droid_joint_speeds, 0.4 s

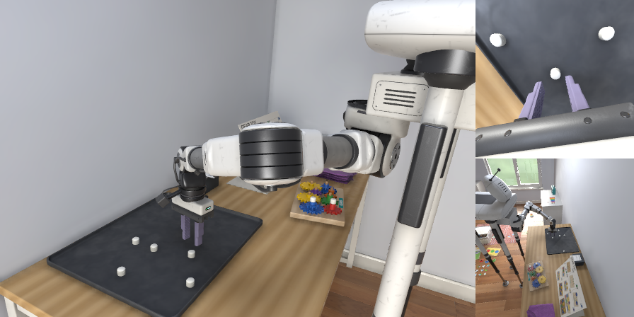R joints -86 101 106 120 88 71 60, 602 204 64, -1 0 -100, 100 -3 -1, 36. Torso joints 628. Base. Camera 59 761 553, 56 -77 -32, -80 -60 5

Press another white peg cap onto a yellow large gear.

[0.01, -0.01, 0.02, -0.01, 0.02, -0.01, 0.00, 0.67, 0.000, 0.000, 0.000, 0.000]
